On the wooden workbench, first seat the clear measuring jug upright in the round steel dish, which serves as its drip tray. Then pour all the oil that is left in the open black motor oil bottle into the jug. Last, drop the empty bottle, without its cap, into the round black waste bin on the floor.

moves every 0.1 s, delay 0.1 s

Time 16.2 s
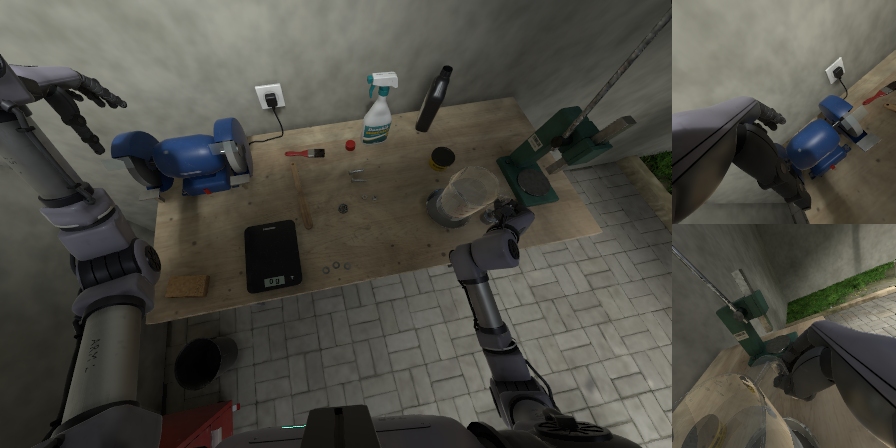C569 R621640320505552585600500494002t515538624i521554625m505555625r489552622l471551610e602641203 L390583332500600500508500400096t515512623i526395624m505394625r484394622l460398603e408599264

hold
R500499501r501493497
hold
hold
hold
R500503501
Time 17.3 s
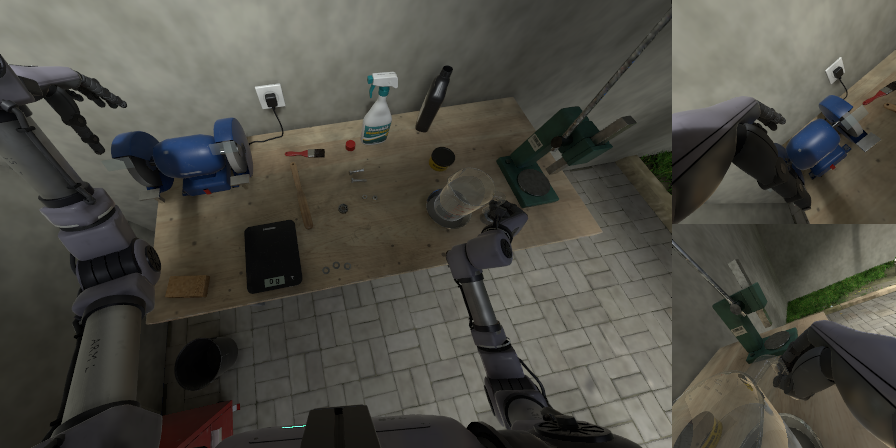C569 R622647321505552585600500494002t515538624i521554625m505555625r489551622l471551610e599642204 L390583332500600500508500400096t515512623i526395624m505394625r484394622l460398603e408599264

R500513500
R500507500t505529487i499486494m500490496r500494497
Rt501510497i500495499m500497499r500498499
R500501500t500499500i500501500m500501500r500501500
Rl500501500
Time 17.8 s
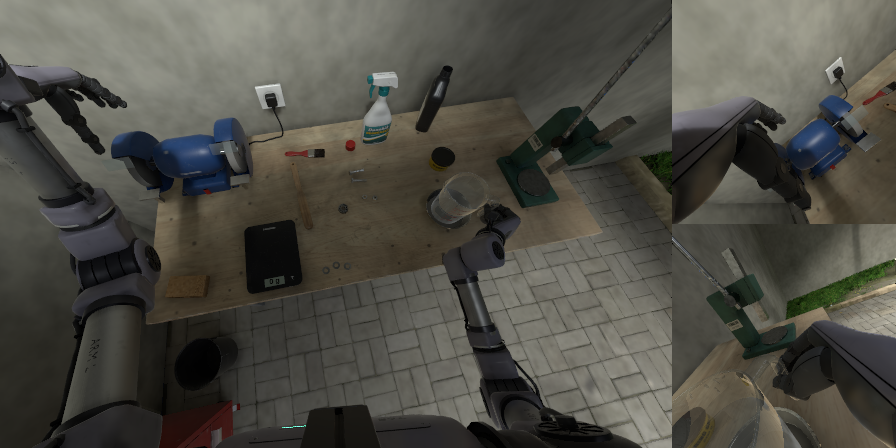C569 R622652322505552585600500494003t515537625i521555625m505555625r489551622l471551610e597643202 L390583332500600500508500400096t515512623i526395624m505394625r484394622l460398603e408599264

Rt500500499i500501499r500502500l500502500
Rm500501500
Rt500498500i500503500m500503500r500504500l499504500
Rt500494500i501507500m500508500r499508500l499507500
Rt500490500i501510501m500511500r499509499l497513500
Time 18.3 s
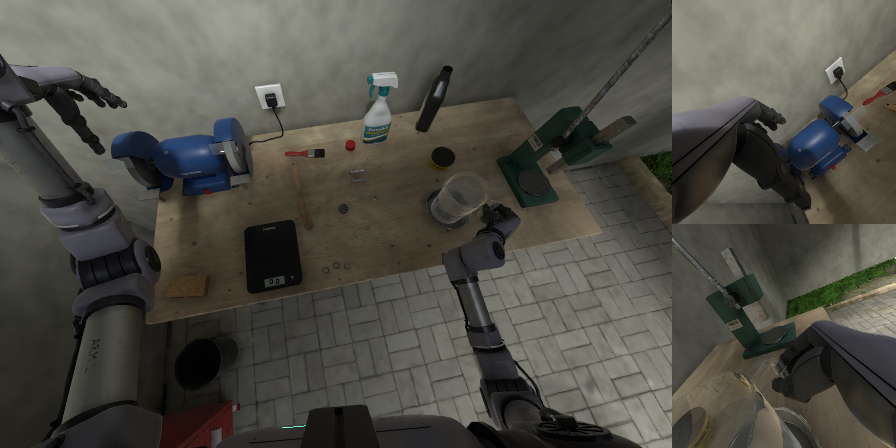C569 R622652322505552585600500494009t515534624i521558625m505558625r489555622l470554610e597643202 L390583332500600500508500400096t515512623i526395624m505394625r484394622l460398603e408599263

Rt500490500i501511501m500511501r499513500
Rt500494500i501507500m500506500
Ri500503500l499507500
hold
Rr500501500
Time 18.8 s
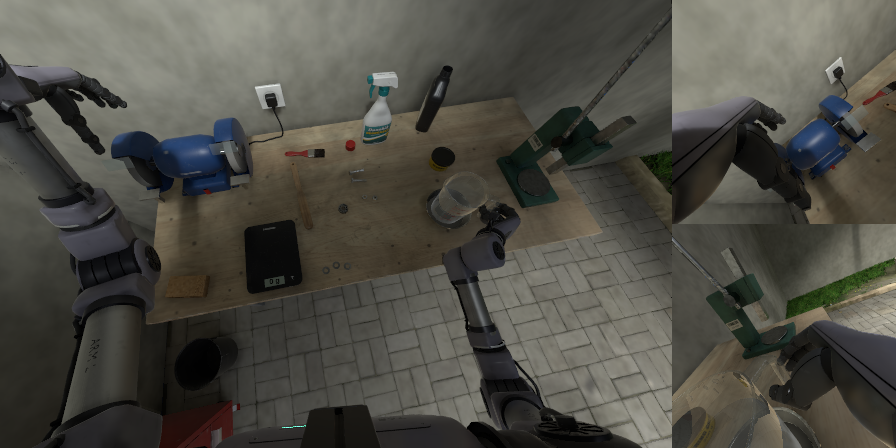C569 R622652322505552585600500494030t515524624i522569625m505569625r487569622l468568610e597643202 L390583332500600500508500400096t515512623i526395624m505394625r484394622l460398603e408599264

hold
hold
R500499494
R499499486
R498499476
R498498471
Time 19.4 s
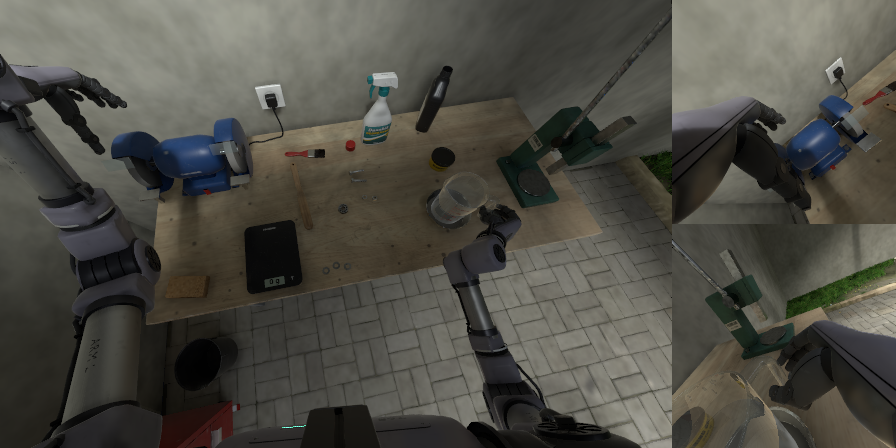C569 R621652319505552585600500494030t515524624i522569625m505569625r487570622l467571610e598642200 L390583332500600500508500400096t515512623i526395624m505394625r484394622l460398603e408599263

R499498474
R499498482
R499499492
hold
hold
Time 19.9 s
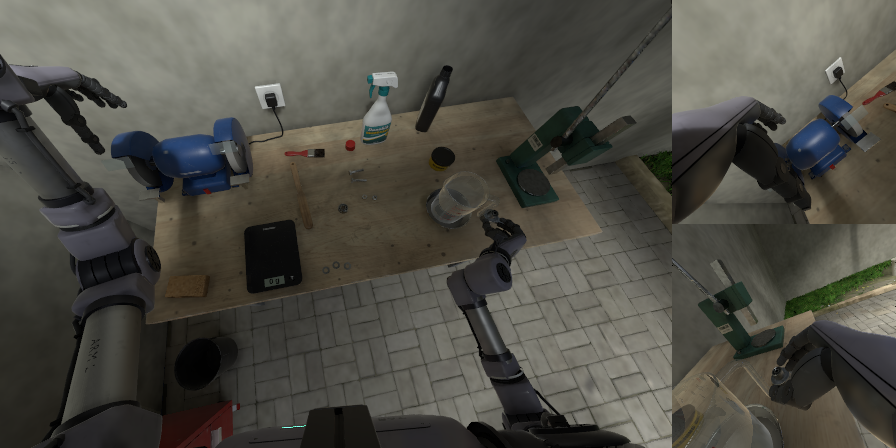C569 R621651308505552585600500494030t515524624i522569625m505569625r487570622l467571610e603638189 L390583332500600500508500400096t515512623i526395624m505394625r484394622l460398603e408599264

hold
B502499497
B506494488
B513488475
B519481461
R502499501 B524475449
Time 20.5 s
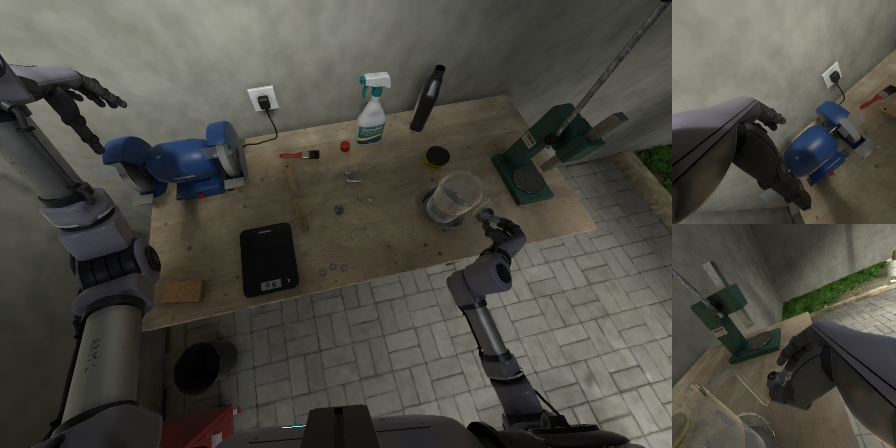C569 R621651308505552585600500494030t515524624i522569625m505569625r487570622l467571610e603638189 L390583332500600500508500400096t515512623i526395624m505394625r484394622l460398603e408599264

B529470439
B532467432
B535463426
B536461422
B535461423
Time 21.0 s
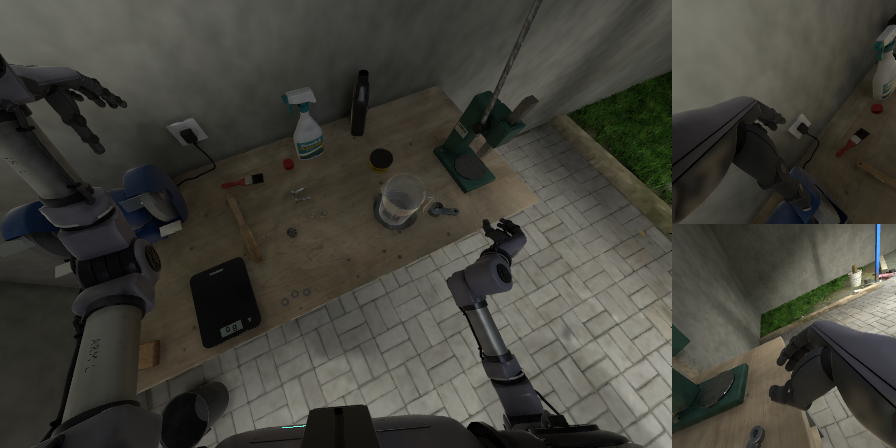C569 R621651308504552585600501494030t515524624i522569625m505569625r487570622l467571610e604638189 L390583332500600500508500400096t515512623i526395624m505394625r484394622l460398603e408599264

B535462424
B533465429
B530469436
B526472443
B521478455
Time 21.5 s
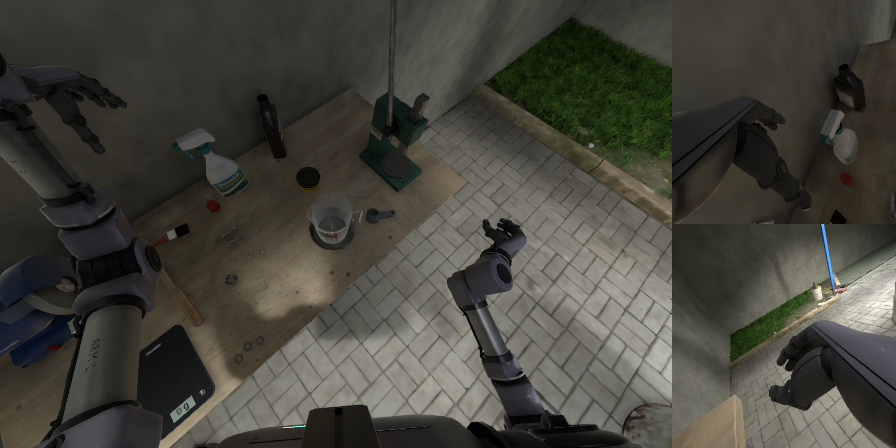C569 R621651308504552585600500495030t515524624i522569625m505569625r487570622l467571610e604637189 L390583332500600500508500400096t515512623i526395624m505394625r484394622l460398603e408599264

B516484466
B510491479
hold
hold
hold
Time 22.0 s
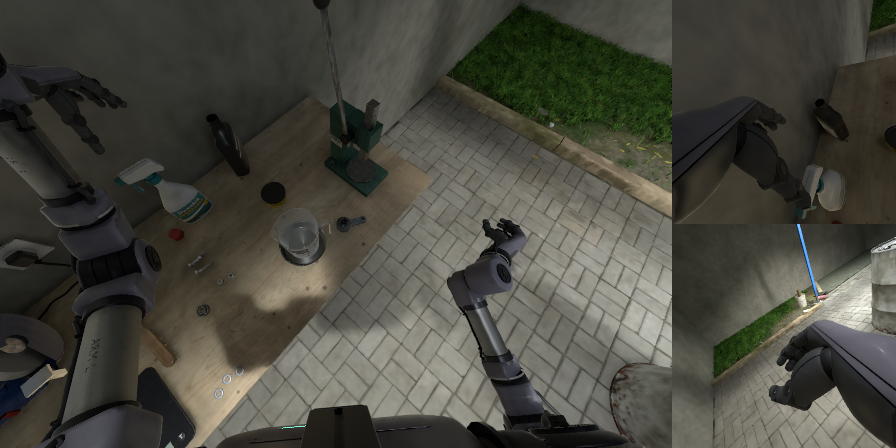C569 R621651308504552585600500495030t515524624i522569625m505569625r487570622l467571610e603638189 L390583332500600500508500400096t515512623i526395624m505394625r484394622l460398603e408599263

hold
hold
hold
L508501504503502500500t500499500i500501500m500501500r500501500
L518503509508505501500t500496501i500504501m500504500r500504500l501503502
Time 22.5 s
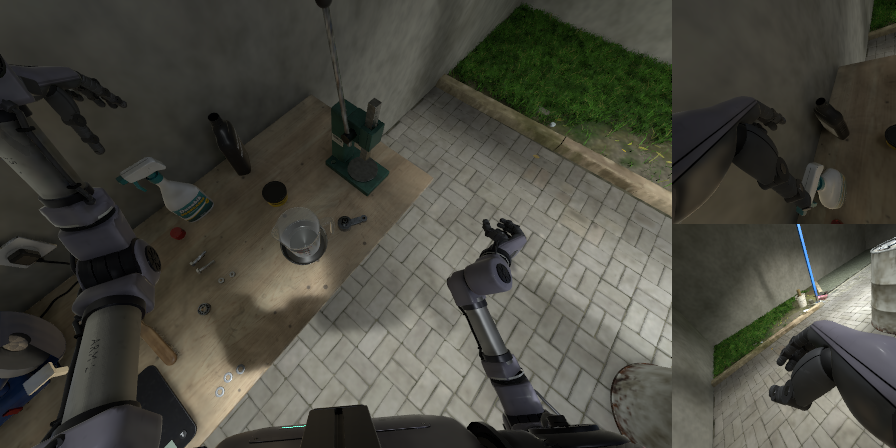C569 R621651308505552585600500494030t515524624i522569625m505569625r487570622l467571610e603638189 L390583332500600500508500400096t515512623i526395624m505394625r484394622l460398603e408599264

L532508517515507501500i500505501m500505500r500505500
L542513525522509499500t500494501i499506501m500505500r500505500l501503502
L549518529527509496500t500497501i500502500m500501500r500504500l501503502
L551523530529508493500t500488502i500505501m500502500
L554527529530508490500t500499500i500500499r500501500l500501500
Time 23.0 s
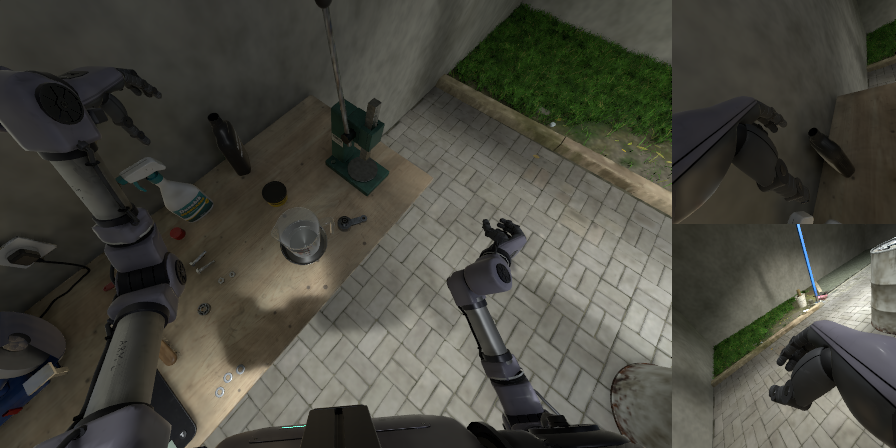C569 R621651308505552585600500494030t515524624i522569625m505569625r487570622l467571610e603638189 L407587343502595530496530405091t515506624i525401626m505399625r484400622l461402605e416613259

L555528524530508487500t500496500i500503500r500501500l500501500
L554529519528507486500t500488501i500507501m500505500
L548527513525505486500t500503499i500499500m500501500l500502501
L536521509519503489500
L523514505513502493500m500499500
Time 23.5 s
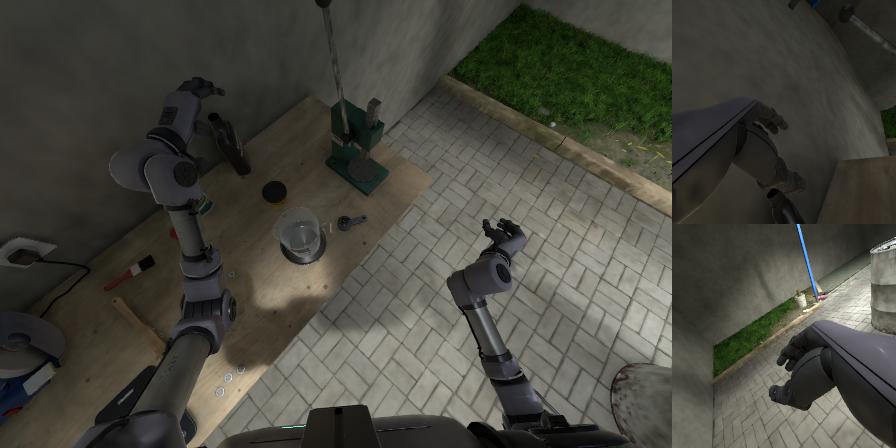C569 R621651308505552585600500494030t515524624i522569625m505569625r487570622l467571610e603638189 L436600356526567570496573432076t515495626i525407626m505403625r485402622l462404606e436635244

L510506503l500499500
L503503501t500501500
hold
hold
hold
L501499500501500499500
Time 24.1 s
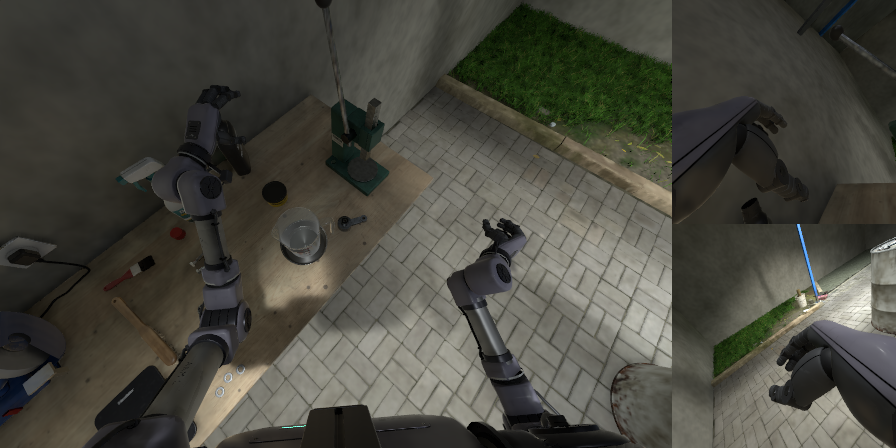C569 R621651308505552585600500494030t515524624i522569625m505569625r487570622l467571610e603638189 L442603358531556577500581441088t515505624i525402625m505402625r485402622l462404606e442639240

L503496502504501498500
L505492503507501496500
L507487504510501494500
L508483504513501491500
L507480504515500488500
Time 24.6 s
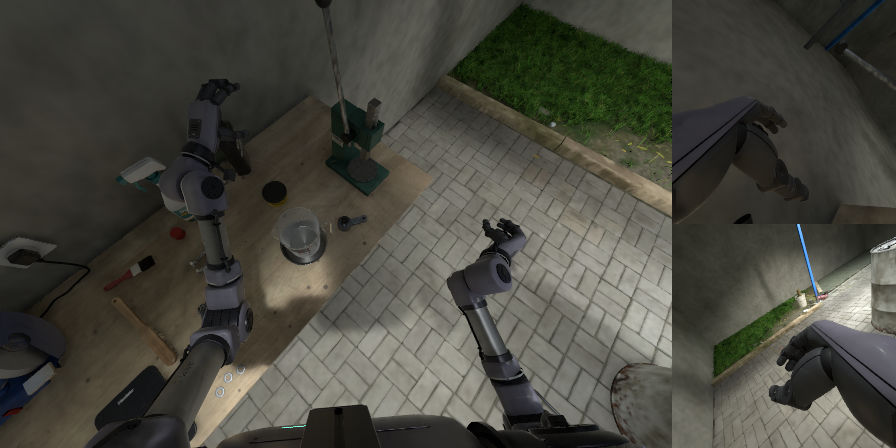C569 R621651308505552585600500494030t515524624i522569625m505569625r487570622l467571610e603638189 L444599360535545582505587451088t515505624i525402625m505402625r485402622l462404606e443639240

L503477504518499485500
L498476503519496482500
L491478501518493479500
L484484500516490477500
L476491500514486474500e508502500
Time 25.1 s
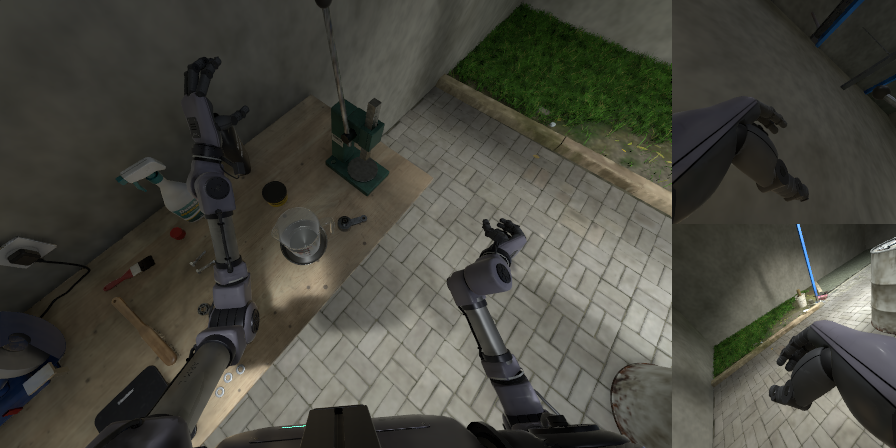C569 R621651308505552585600500494030t515524624i522569625m505569625r487570622l467571610e603638189 L443586361537505593536592481088t515505624i525402625m505402625r485402622l462404606e446639240

L469500499511483471500e509501499
L465513499506481469500
L464527498501479468500
L466540497496479468500
L473549496491481469500
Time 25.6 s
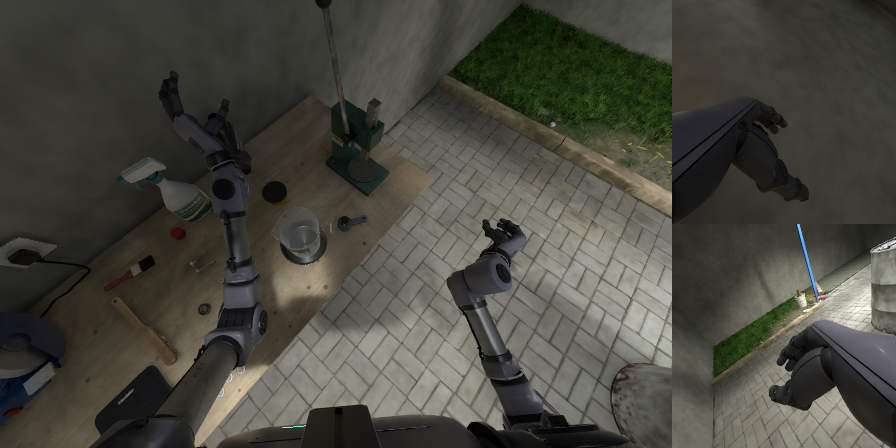C569 R621651308505552585600500494030t515524624i522569625m505569625r487570622l467571610e603638189 L425591361499482598579560512088t515505624i525402625m505402625r485402622l462404606e451640239

L480557495486482470500
L488563493483484470500
L497563491481487473500
L503560489480489476500
L509554488481492479500
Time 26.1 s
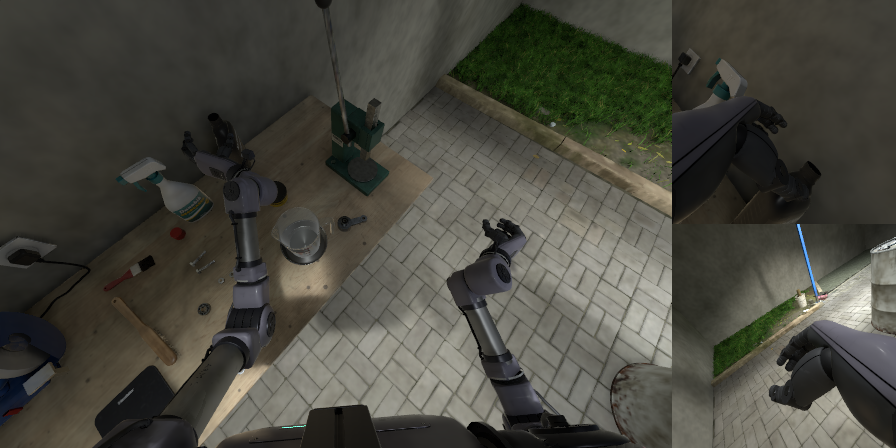C569 R621651308505552585600500494030t515524624i522569625m505569625r487570622l467571610e603638189 L417623357469517594594519527088t515505624i525402625m505402625r485402622l462404606e456640239

L512545489484494482500
L512537489486496485500
L510526492489498489500
L507515495493499494500
L503506498
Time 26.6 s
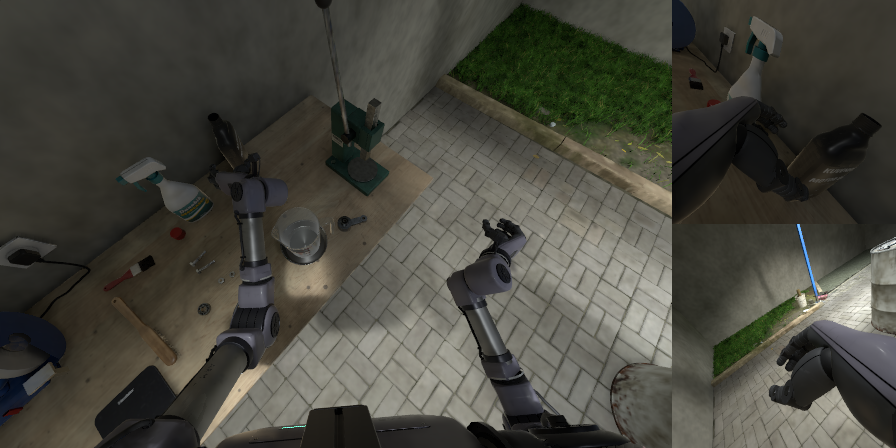C569 R621651308505552585600500494030t515524624i522569625m505569625r487570622l467571610e603638189 L422644351471548583594500533088t515505624i525402625m505402625r485402622l462404606e458640238

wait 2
L500500500
hold
L500501501
L498505505
L495509511t500499500i500501500r500501500
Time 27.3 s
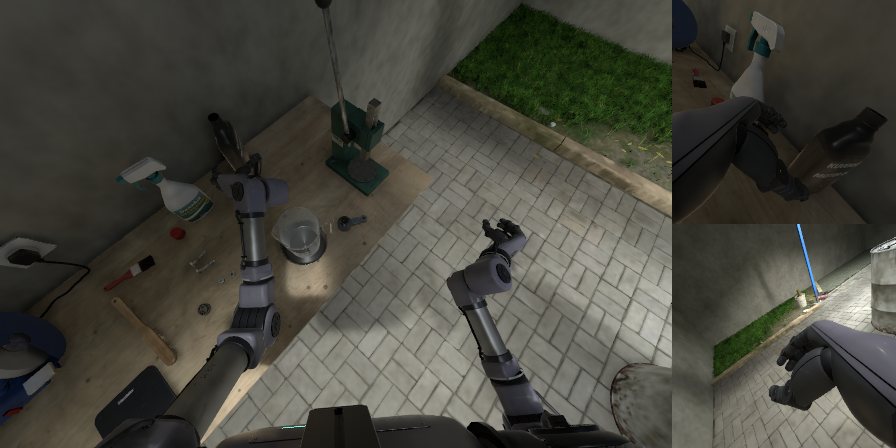C569 R621651308505552585600500494030t515524624i522569625m505569625r487570622l467571610e603638189 L423646351471549582594500533088t515505624i525402625m505402625r485402622l462404606e459640239

L492512520499501499500t500494501i500503501m500502500
L489513528t500498500i500502500r500502500l500502501
L488511533t500493501i500504500m500502500r500502500
L489508532t500502499i500498499r500501500l500501500
L491505527t500499500i500501500m500503500r500503500l500502501
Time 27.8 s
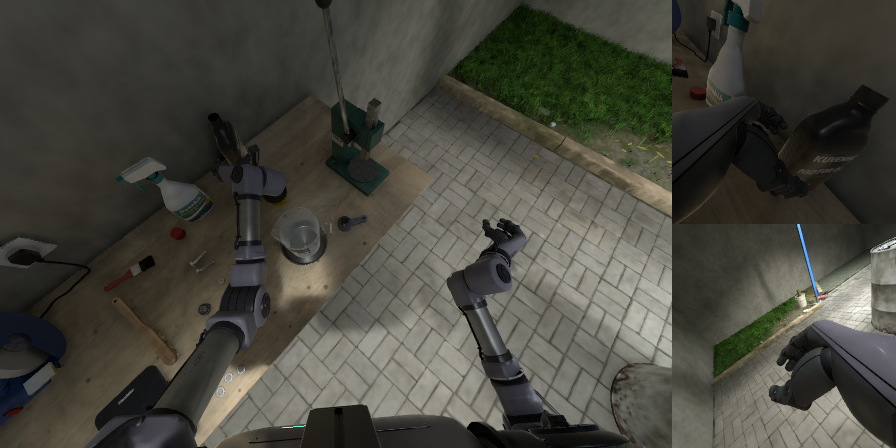C569 R621651308505552585600500494030t515524624i522569625m505569625r487570622l467571610e603638189 L418652364472550582595500532080t515500625i525406626m505404625r485404622l462406607e453634249

L493502522t500496500i500503500r500503500
L495501515500500500500t500501500i500501500m500501500r500501500
L497500509t500499500i500501500m500501500r500501500
Lt500487500i500507501m500505500r500501500
Lt500500499i500501500m500501500
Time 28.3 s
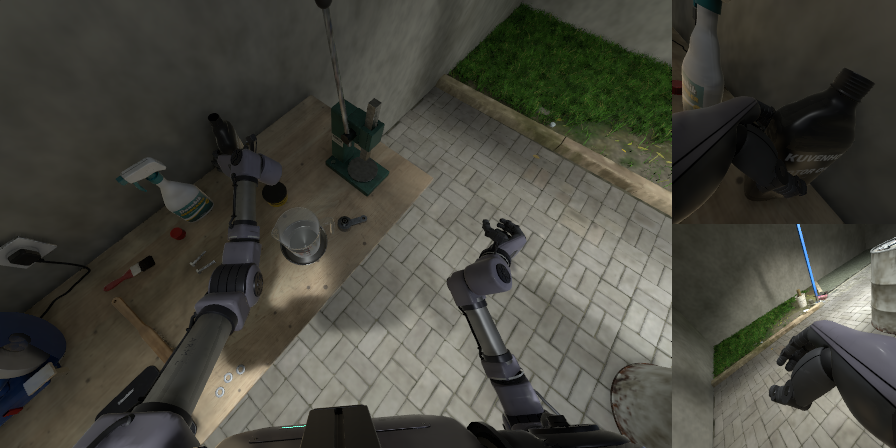C569 R621651308505552585600500494030t515524624i522569625m505569625r487570622l467571610e603638189 L415653373472549582595500532078t515499625i525407626m505406625r485406622l462407608e450625259

hold
L500500500t500507499
Lt500497500i500501500m500503500r500503500l500502501
Lt500494500i500504500m500505500r500505500l501504502
Lt500494500m500505500r500505500
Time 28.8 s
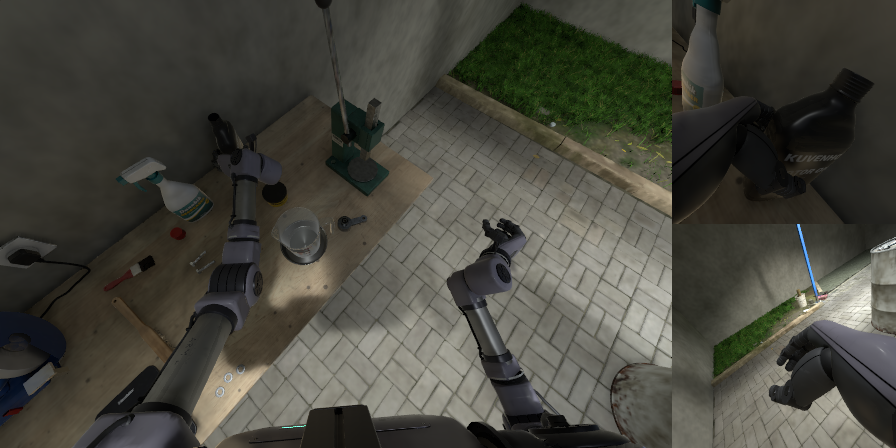C569 R621651308505552585600500494030t515524624i522569625m505569625r487570622l467571610e603638189 L415653373472550582595500532073t515496624i525409626m505409625r485408622l463408608e450624259

Lt500495500i500504500m500505500r500505500l501505501
Lt500495500i500504500m500505500r500505500l501504500
Lt500495500i500504500m500505500r500505500l501503499
Lt500495500i500504500m500505500r500505500l500500499
Lt500501500i500505500m500505500r500505500
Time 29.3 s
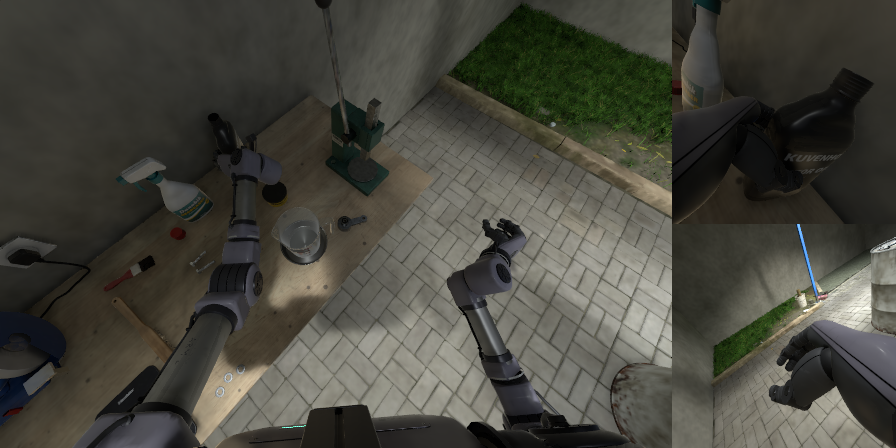C569 R621651308505552585600500494030t515524624i522569625m505569625r487570622l467571610e603638189 L415653373472550582595500532058t515489624i524415626m505417625r486416622l465418611e450624259

Li500505500m500505500r500505500l500501499
Li500505500m500499500r500505500l501503500
Li500505500m500499500r500505500l501504500
Li500505500r500501500l501504500
Lt500492500i500502500m500503500l501505500
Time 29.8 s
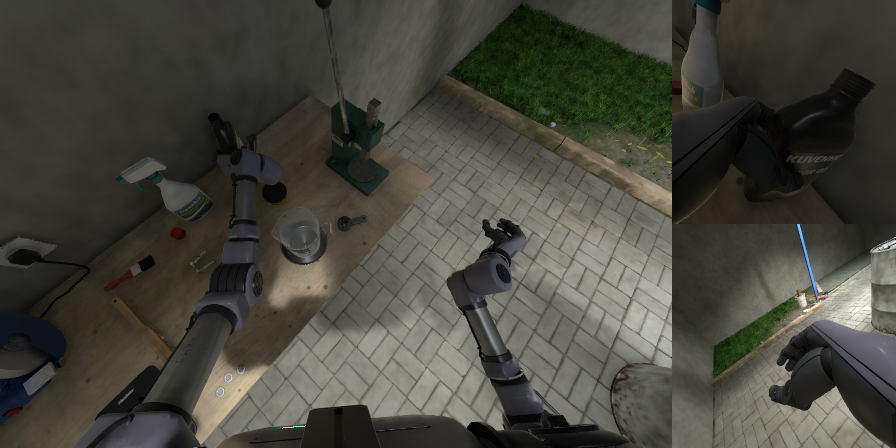C569 R621651308505552585600500494030t515524624i522569625m505569625r487570622l467571610e603638189 L415653373472550582595500532056t515491624i523421626m505419625r486422622l465421610e450624259

Lt501481499i500506499m500505499r500502500
Lt501472496i499511498m500508499r500503500
Lt502473496i499513498r500504499
L500499500t502473495i499516497m500508498r500505499l500502500
L500495499l501503500
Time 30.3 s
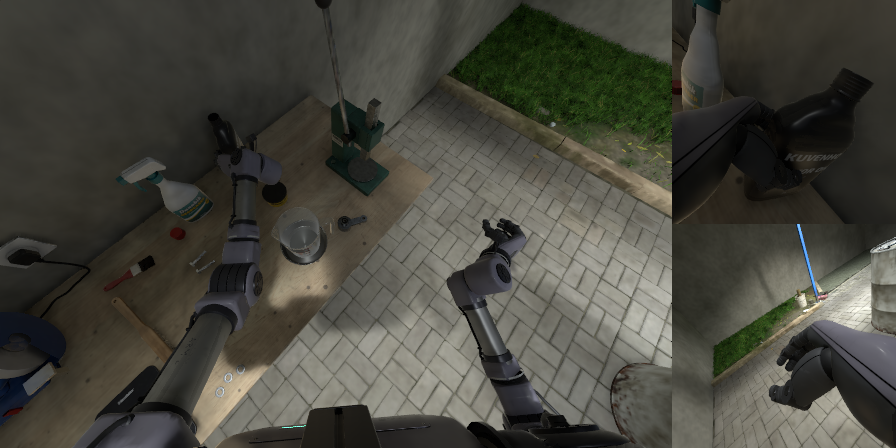C569 R621651308505552585600500494030t515524624i522569625m505569625r487570622l467571610e603638189 L415653373472550582595500532051t515487624i523422626m505421625r486422622l466425610e450624259

L501489497m500508498
L502478494l500501500
L503469491
L504463488
L504465488
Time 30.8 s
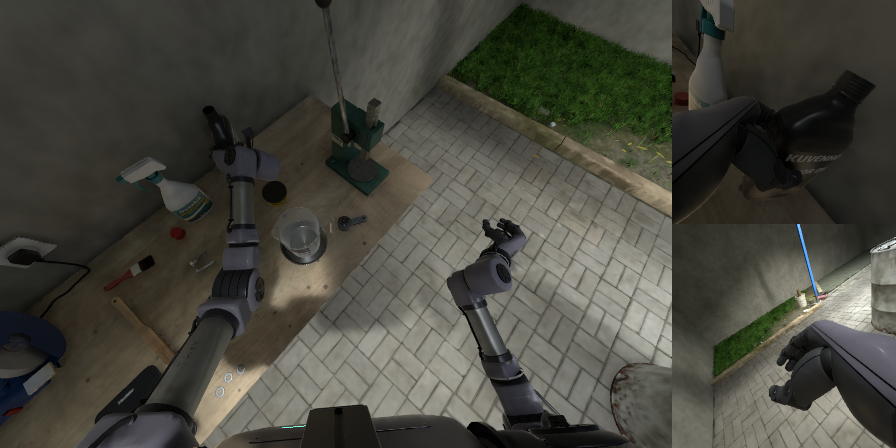C569 R621651308505552585600500494030t515524624i522569625m505569625r487570622l467571610e603638189 L416641369472550582595500532050t514487625i523422625m505422625r486422621l467427610e451628256

L503472490
L502483494
L501491497
hold
hold
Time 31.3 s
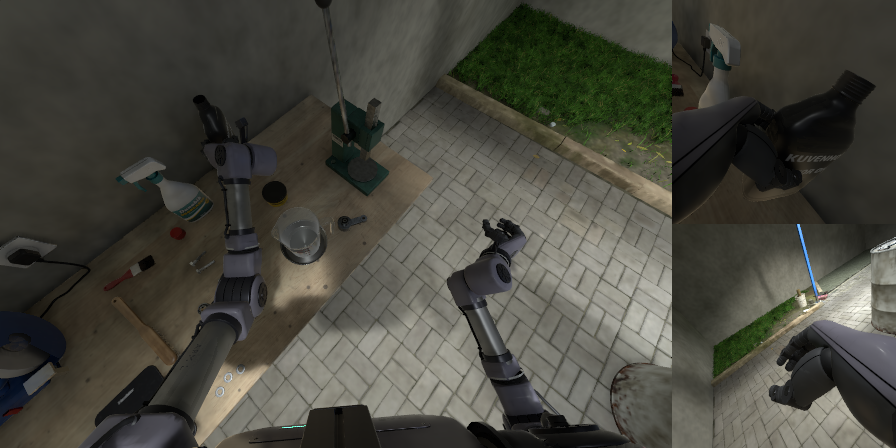C569 R621651308505552585600500494030t515524624i522569625m505569625r487570622l467571610e603638189 L417633366472550582595500532050t515487625i523422625m505422625r486422621l467427610e452629254

hold
B497501499
B491504495
B482508490
B474511485
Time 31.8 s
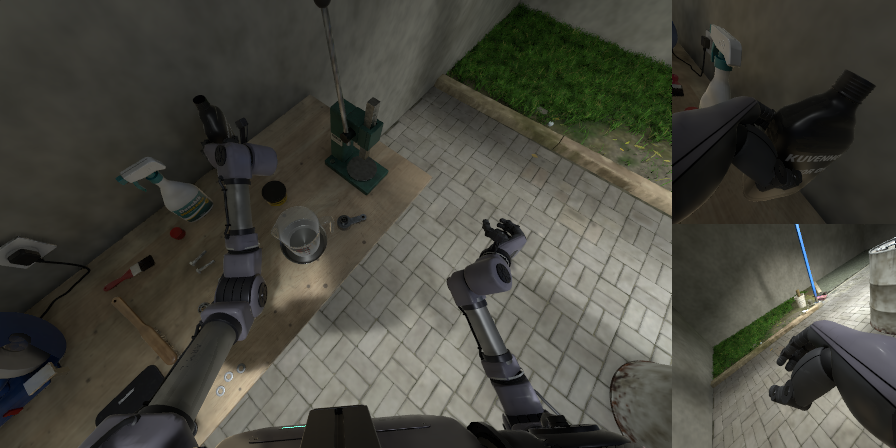C569 R621651308505552585600500494030t515524624i522569625m505569625r487570622l467571610e604638190 L417633366472550582595500532050t515487625i523422625m505422625r486422621l467427610e452630255

B466514481
B459518477
B453521474
B447524470
B442526467
